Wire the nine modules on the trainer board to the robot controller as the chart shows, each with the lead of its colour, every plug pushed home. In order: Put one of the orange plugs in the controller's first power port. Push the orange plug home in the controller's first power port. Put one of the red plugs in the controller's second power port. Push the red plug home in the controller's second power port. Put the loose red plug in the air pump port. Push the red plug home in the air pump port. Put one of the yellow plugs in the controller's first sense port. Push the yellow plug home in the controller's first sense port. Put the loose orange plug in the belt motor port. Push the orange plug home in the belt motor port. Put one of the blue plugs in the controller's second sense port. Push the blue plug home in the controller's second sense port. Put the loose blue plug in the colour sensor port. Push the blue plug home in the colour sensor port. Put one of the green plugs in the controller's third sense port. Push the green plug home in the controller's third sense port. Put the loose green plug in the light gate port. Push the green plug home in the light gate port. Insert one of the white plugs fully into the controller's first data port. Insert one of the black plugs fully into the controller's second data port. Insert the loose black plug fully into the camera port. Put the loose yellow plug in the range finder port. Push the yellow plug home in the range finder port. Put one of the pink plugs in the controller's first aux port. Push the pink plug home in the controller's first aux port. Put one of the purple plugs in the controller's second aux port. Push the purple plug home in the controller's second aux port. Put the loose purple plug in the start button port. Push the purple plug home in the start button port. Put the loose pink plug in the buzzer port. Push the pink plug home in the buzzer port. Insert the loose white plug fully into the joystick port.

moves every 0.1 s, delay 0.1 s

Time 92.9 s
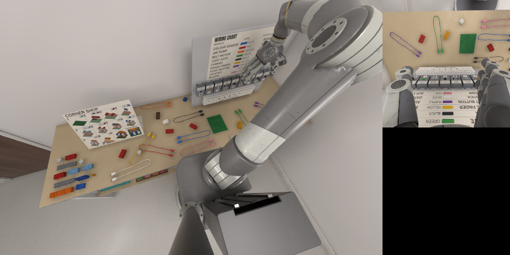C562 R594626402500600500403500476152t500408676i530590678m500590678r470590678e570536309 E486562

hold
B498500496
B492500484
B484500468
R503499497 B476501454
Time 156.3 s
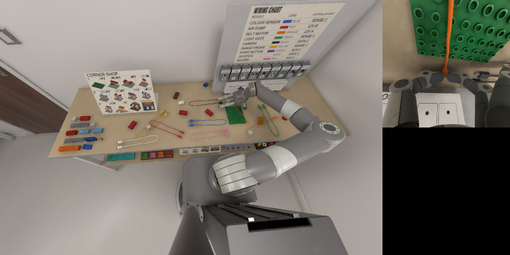C562 R583704420483589541404493475006t500482657i530625657m500512659r470625657e627615302 E496562

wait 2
Rt500504498m500493496r500501499
Rt500501500i500501500m500499500r500501500
Rt500498500m500501500
Rt500497500m500503500r500499501
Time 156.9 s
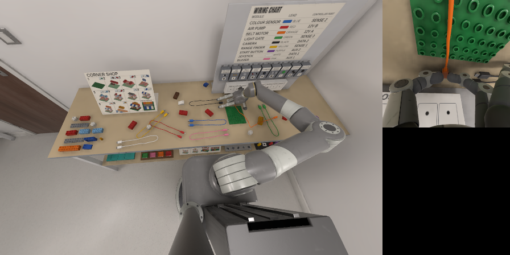C562 R583704420483589541404494475006t500482657i530625657m500512659r470626656e627615302 E496562

Rt500495500m500504500r500499501
Rt500493501m500508501r500501499
Rm500509501r500501499
Rt500498501m500506501
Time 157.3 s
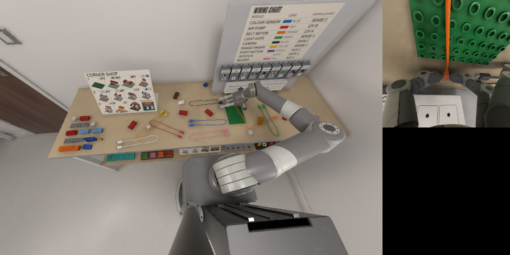C562 R583705419483590541403493475018t500477657i530625657m500518659r470624657e627616301 E496562

Rm500502500
hold
R500498499
R500493498
R500485497
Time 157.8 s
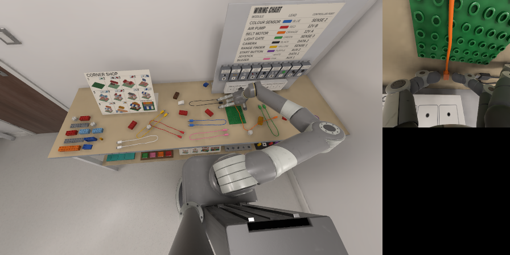C562 R583705419483590541403493475023t500475658i530625657m500522660r470623658e627615301 E496562

R501476495e502488493
R502466493e503485489
R503458491500499500500
R503454492500497500500
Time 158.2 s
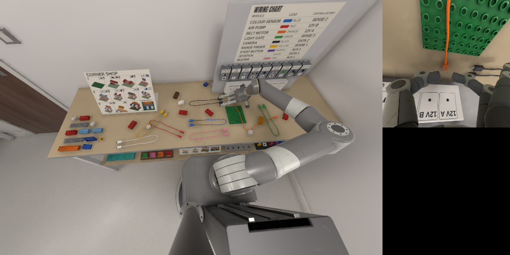C562 R583694417483589541403493475023t500475658i530625657m500522660r470623658e628609298 E496562

R504456493499493500500e500477489
R504466495499490501500e500488493
R504484498500489501500e501499496
R503503502500490500500e500507504
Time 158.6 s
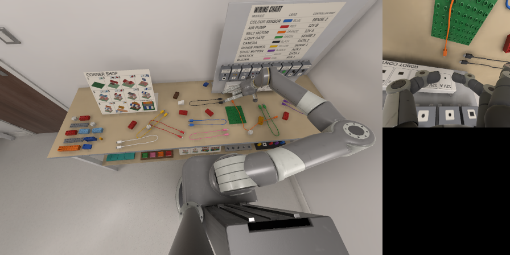C562 R585675414479590539406493466023t500476658i530625657m500522660r470623658e628600293 E496562

R500519504500492500500
R498525505500495500500
R498519505
R498511503
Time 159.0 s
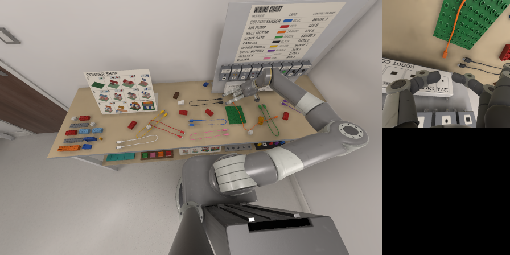C562 R585681415475590537411493455023t500476658i530625657m500522660r470623658e628604295 E496562

R500504501
hold
hold
hold
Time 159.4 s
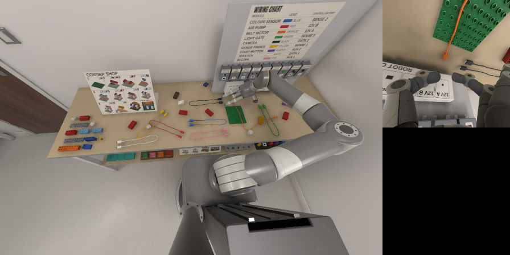C562 R585684416475590537411493455023t500476658i530625657m500522660r470623658e628605296 E496562

R499504500500499500500
R499510500
R499518501500498500500e500513504
R498524501500496500500e500517504
R497529502500496500500e499518506
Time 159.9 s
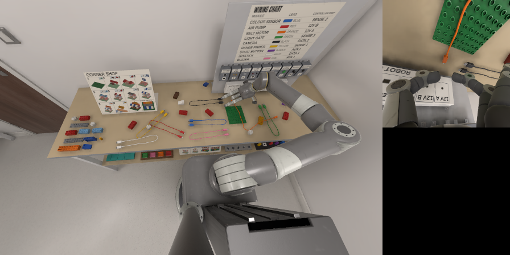C562 R585688416474590536412493453023t500476658i530625657m500522660r470623658e628608297 E496562

R496530503500496500500e498519508
R496526503500497500500e498515508
R497520503500498500500
R498512503
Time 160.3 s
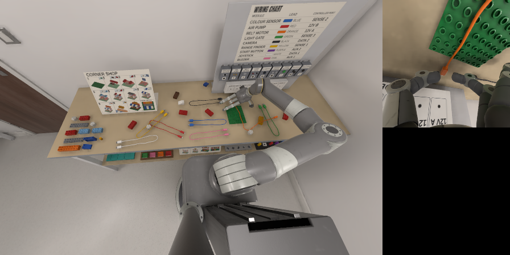C562 R583701417472590534415493448023t500476658i530625657m500522660r470623658e627616300 E496562

R497507503
R499504502500500500500
R500503500
hold
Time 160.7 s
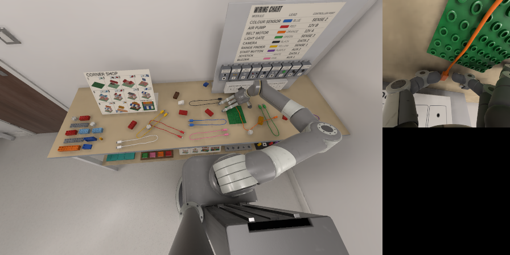C562 R583704418471590534416493447022t500476657i530625657m500522660r470623658e626618302 E496562

hold
Rt500504501m500495500
hold
Rt500504501m500495500
Rt500503501m500495500
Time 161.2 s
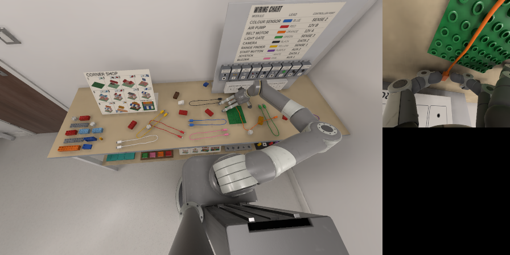C562 R583704418472590534416494447015t500479657i530625657m500518660r470623658e626618302 E496562

Rt500503501m500495501
Rt500498500m500499500
Rt500504497i500498502m500491494r500499500
Rt500510493i500494505m500482487r500496503
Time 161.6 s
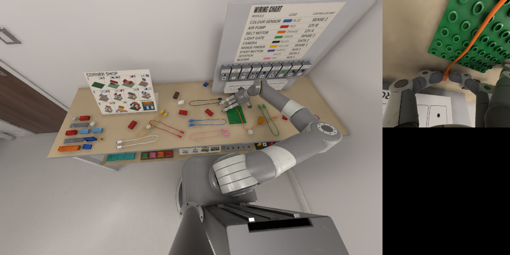C562 R583704418472590534416493447011t500481657i530625657m500515660r470623658e626618302 E496562

Rt500515492i500491507m500476484r500493506
R500501500i500492507m500479486r500494505
Rt500516492m500477486r500495504
Ri500492506m500476486r500495503
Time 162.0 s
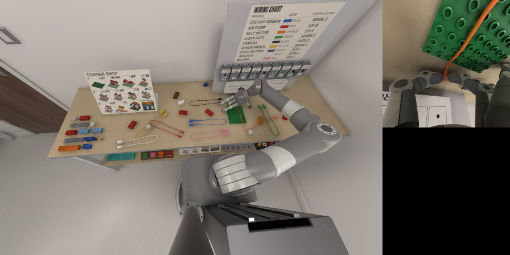C562 R582705418471590533416492447007t500482656i530622659m500513658r470614666e626618302 E496562

Ri500490508m500476485r500496503
Ri500491507
hold
hold
R501501500
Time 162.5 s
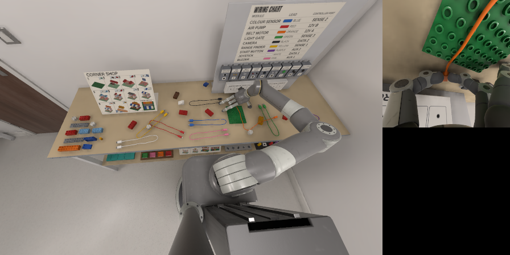C562 R582704418470590533416491447007t500483656i530620661m500513659r470608670e626618303 E496562

R501498498
R501494495
R502490491i500492506r500499500e504496489
R502487489i500492506
R501484487t500514492i500492505m500477486
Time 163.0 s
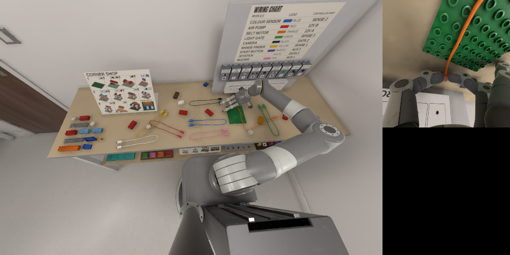C562 R583702416471590533415493447007t500483656i530614666m500513659r470608670e627617300 E496562

R501483486t500511494i500492505m500482490r500502499
R501483487t500507497m500487494r500502498
R501488491t500506497i500494503m500489495r500504498
R500495496i500496502
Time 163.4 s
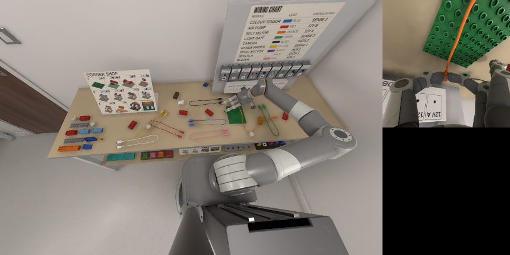C562 R583695410472590534415493447007t500483657i530605672m500513659r470604673e629612294 E496562

Ri500497502m500489494r500498501
Ri500497501r500499500
hold
Ri500512492r500512492
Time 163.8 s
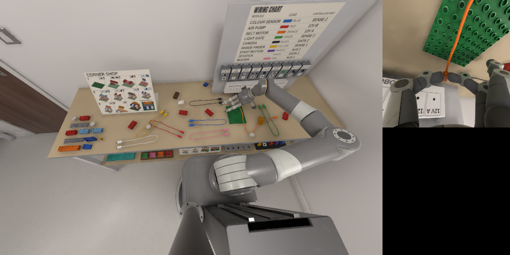C562 R583694409471590534416493447007t500482657i530599675m500513659r470603673e629611293 E496562

Ri500516490r500515489
Ri500516490r500515489
Ri500515489r500513489
Ri500513490
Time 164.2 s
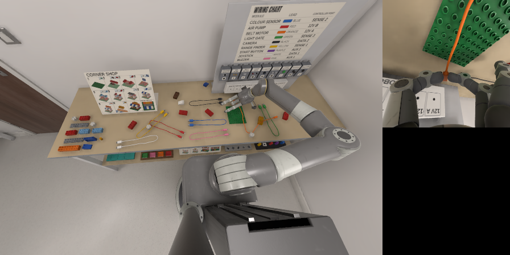C562 R583694409471590534416493447007t500482657i530615665m500513659r470619661e629611293 E496562

Ri500509492
hold
hold
hold
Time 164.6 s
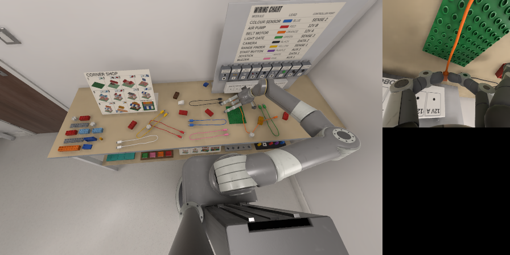C562 R583694409471590534416493447007t500482657i530626656m500513659r470626656e629611293 E496562

hold
R499493500
R499484501e500495499
R499475502500502500500
R497471503499505500500
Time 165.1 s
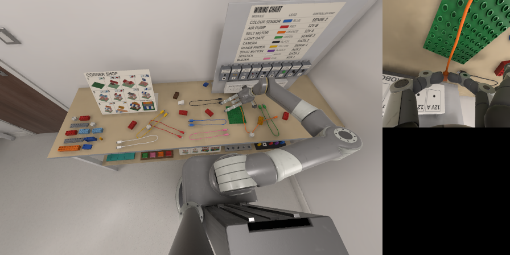C562 R583690409471590534416493447007t500482657i530626655m500513659r470626656e629610292 E496562

R494474505499511501500
R491483507498517502500
R491497510499519503500e497496508
R490509513499519502500e497505512
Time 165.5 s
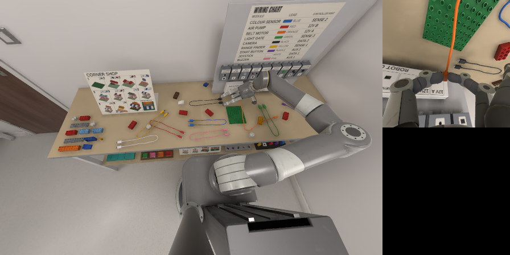C562 R581680411476590537408491462007t500482657i530626655m500513659r470626655e628602294 E496562

R492517516499514501500e496508516
R495518518500508501500
R497516518
R498513516500501500500
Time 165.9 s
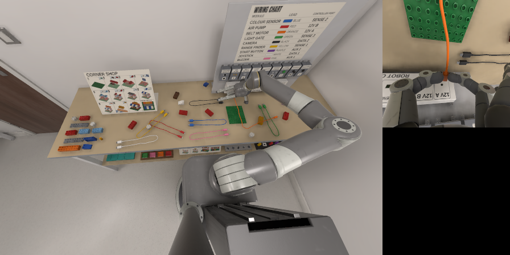C562 R578686418482590540402488482007t500482657i530626655m500513659r470626655e627605300 E496562

R499509512
R499506507
R500502503
R500500501
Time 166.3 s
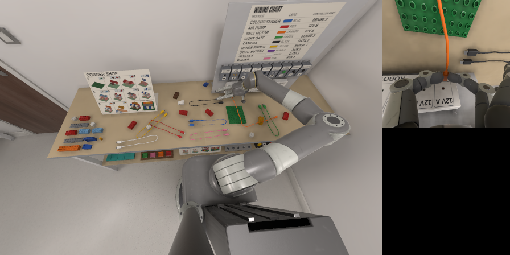C562 R577690424482590540402488483007t500482657i530626655m500513659r470626655e624607306 E496562

hold
hold
R500496503501500500500
R500492506
R500492507
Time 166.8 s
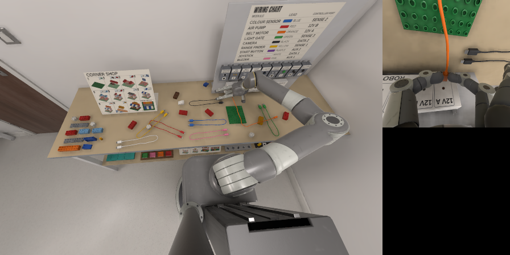C562 R577690425482590541402488483007t500482657i530626655m500513659r470626655e624607306 E496562

R500495507
R500497505
R500498503e499503503
R500499502
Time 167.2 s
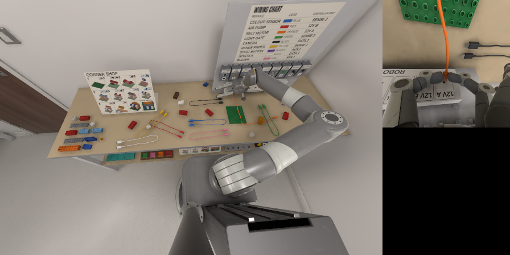C562 R577687427482589541402488483007t500482657i530626655m500513659r470626655e623606308 E496562

hold
hold
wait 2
R500500501
R500500502
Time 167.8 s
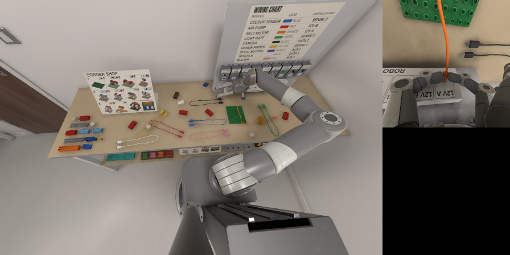C562 R577687428482589541402488483007t500482657i530626655m500513659r470626655e623607308 E496562

R500500502
R500500502
R499500501
R499500501
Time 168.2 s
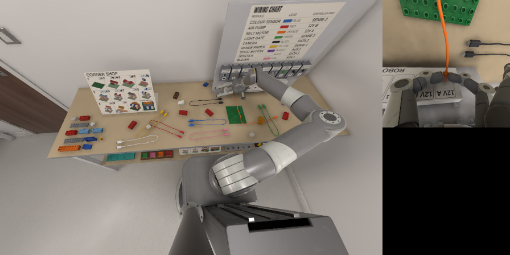C562 R577687429482589541402488483007t500482657i530626655m500513659r470626655e623607309 E496562

R500500502
R500500505
R499501507
hold
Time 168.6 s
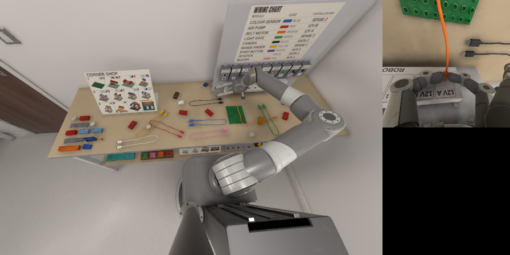C562 R577687430482589541402488483007t500482657i530626655m500513659r470626655e622607310 E496562

R499501504
hold
hold
R499501502t500503498m500494497
R499500501t500500501m500499500
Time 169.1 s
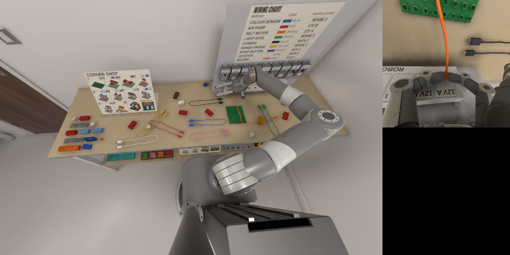C562 R577687430482589541402488483007t500482657i530626655m500513659r470626655e622607311 E496562

R500500501t500499500m500501500
R500501500t500497500m500502500
R500501498504501502500t500496500m500503500
R501501495510503504500
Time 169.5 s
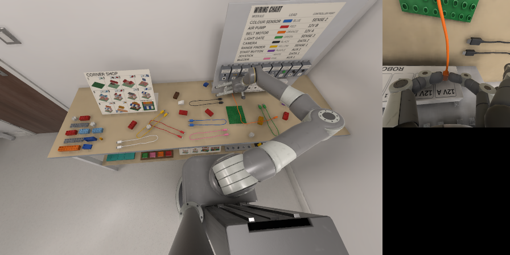C562 R577687430482589541402488483011t500481657i530626655m500515660r470626655e622607310 E496562

R503502490517505506500t500498500m500504500
R502504487523506508500t500500501i500499501r500499501
R500505487522506508500e514556445
R498504490518505507500e506555456
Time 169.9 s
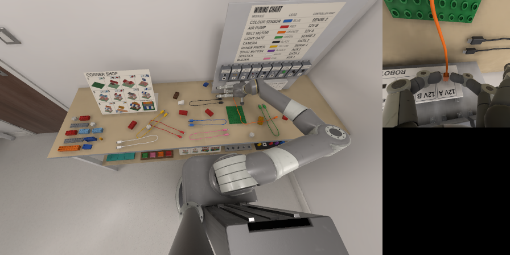C562 R578688427479576562402483487017t500478657i530626655m500518659r470626656e629617294 E496562

R498502495511503504500i500499501
hold
Rm500501501
hold
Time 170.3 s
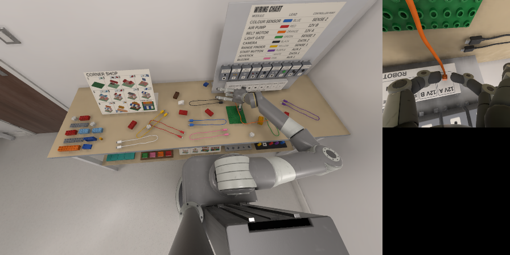C562 R577688424478562575403479488018t500478658i530625656m500519660r470625656e631632282 E496562

Rt500504500m500496500
Rt500505500m500495500
Rt500505500m500495500
Rt500504498i500498502m500494497r500497502
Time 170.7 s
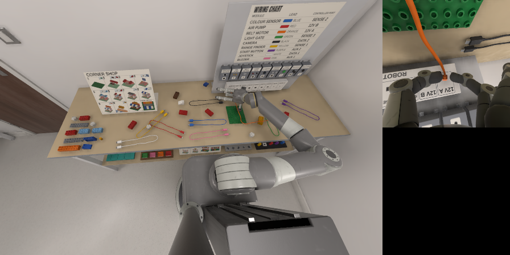C562 R577689424477562575403479488013t500481658i530625657m500517660r470625656e631632282 E496562

Rt500501500i500500501m500499500r500500501
Rt500502498i500498502m500494497r500498502
R499500501t500500501i500500499m500501502r500501499
R499500503i500501499
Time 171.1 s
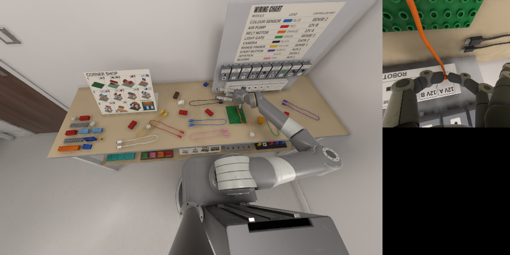C562 R577689424477562575403479488005t500484657i530624657m500512659r470624657e631632282 E496562

R499500505i500505496m500503502
R500500506i500503497
R500500506i500502498
R499499508
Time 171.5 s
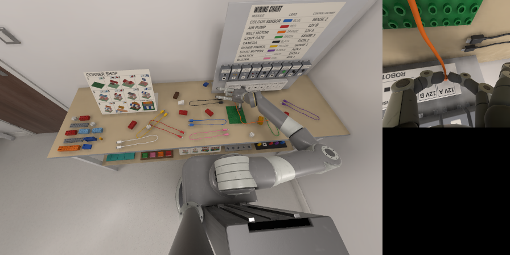C562 R577689426478563575403479488006t500484657i530624658m500514660r470624657e630632284 E496562

R498499510
R497499511t500498503
R496500510
R497500508t500496505
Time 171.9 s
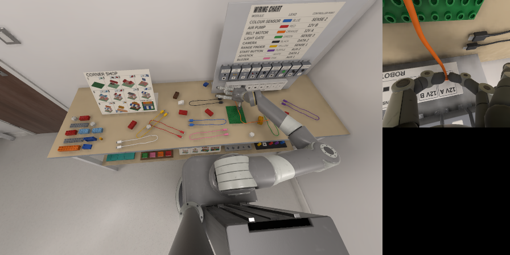C562 R577689428478563575403479489004t500486654i530625657m500514660r470624657e630631286 E496562

Rt500495506
R497500504t500495507
R497499501t500494508
R498500501
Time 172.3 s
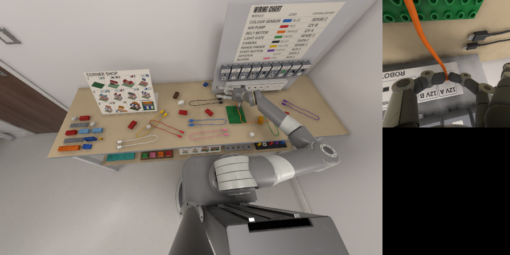C562 R577688428478562575403479489005t500486655i530625657m500514660r470624657e630632286 E496562

Rt500494507
hold
R499502504
R500502504t500490505m500504500
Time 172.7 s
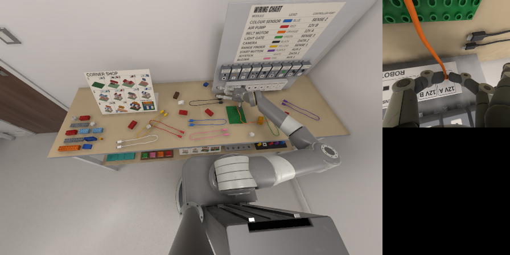C562 R577688427478562575403479489006t500485658i530625657m500514660r470624657e630631286 E496562

R500500502t500484505m500507500
R500497498t500483505
R501490490t500487503e502497490
R501482478t500500497
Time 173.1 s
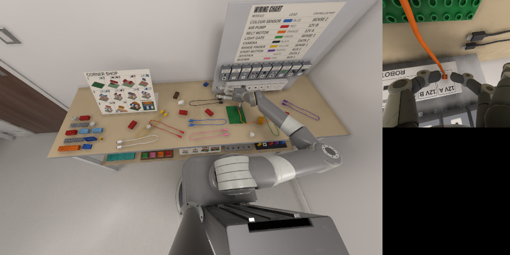C562 R577688427478562575403479488023t500474662i530625657m500520660r470624657e630630285 E496562

R503474467t500505496
R503468460t500506497
R503463454t500504498e504473453
R503460452e501472451
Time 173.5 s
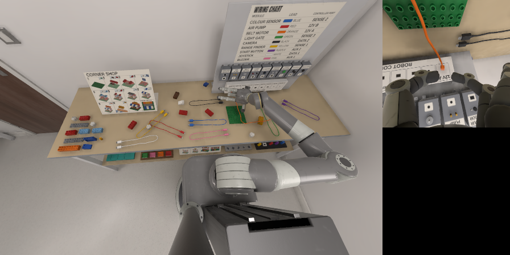C562 R578677413478562575403479489024t500474659i530625657m500521661r470624657e633624271 E496562

R501463455497499500500
R499467462493499499500e496461470
R495474474487499498500e496455494
R490482485481500497500e495447521
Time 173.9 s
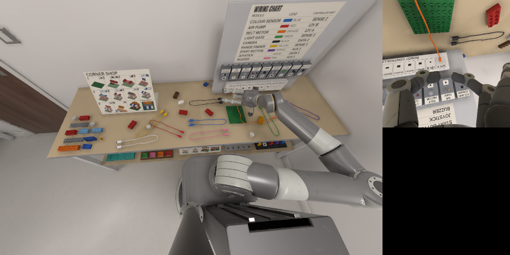C562 R579661394478566572403480489022t500476658i530625657m500521661r470624657e632609253 E496562

R485490497476502497500e493444544
R481494504474505498500e488446559
R478496505478512499500e484454557
R476497503484519499500e482464548
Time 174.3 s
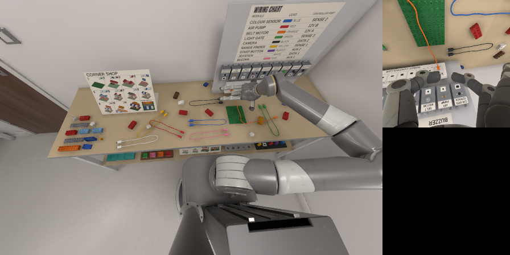C562 R574656390483586548402481499022t500476658i530625657m500521661r470624657e629587269 E496562

R476498500491524498500e484476539
R477499500496528497500e484479534
R477502502499530497500e480477536
R476507505500529497500e476479542
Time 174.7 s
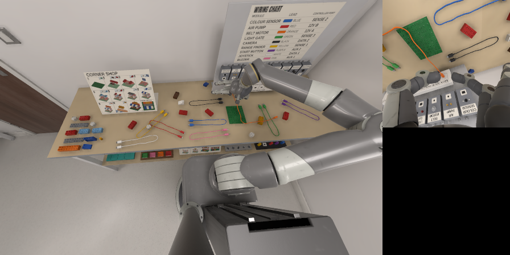C562 R564655391500593537408486537022t500476658i530625657m500521661r470624657e621574287 E496562

R477517513501524496500e474488550
R478526522502519495500e472498557
R480536531503513494500e470508560
R481544537505508493500e469518561
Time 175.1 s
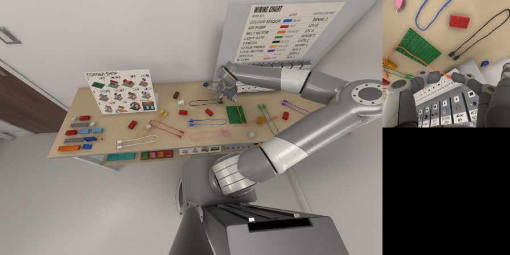C562 R554663396519592535428490568022t500476658i530625657m500521661r470624657e610569309 E496562

R484546535505505494500e470524554
R488544529504504495500e475527543
R493538520503502497500e483525530
R496532511502500498500e491521519
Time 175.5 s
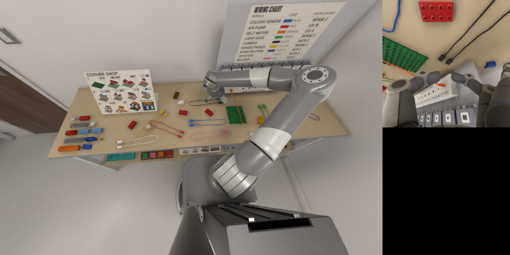C562 R548682411532587537435492575022t500476658i530625657m500521661r470624657e597578332 E496562

R499522504
R501514501
R501507500
hold
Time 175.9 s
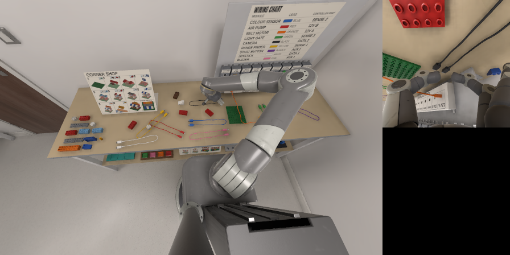C562 R547692414534586538435492576022t500476658i530625657m500521661r470624657e594585338 E496562

hold
hold
R501503501
R502507502
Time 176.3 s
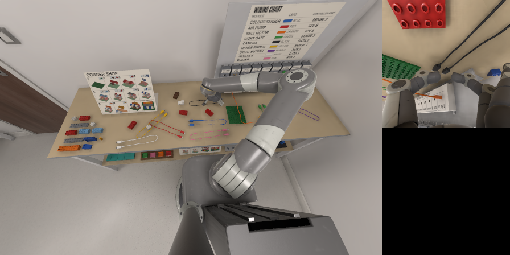C562 R547693414533586538435492575022t500476658i530625657m500521661r470624657e594585338 E496562

R503512504
R504516504
R504518504
R503517503e501515504
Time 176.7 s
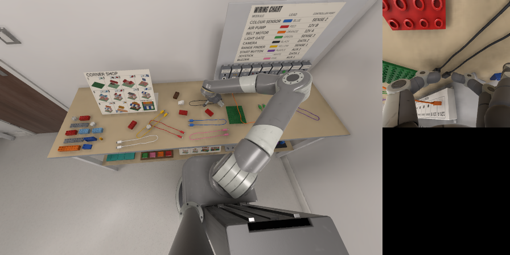C562 R548699416533586538435492575022t500476658i530625657m500521661r470624657e594589339 E496562

R502514502499500500500
R501510501
R499506500
R499504499
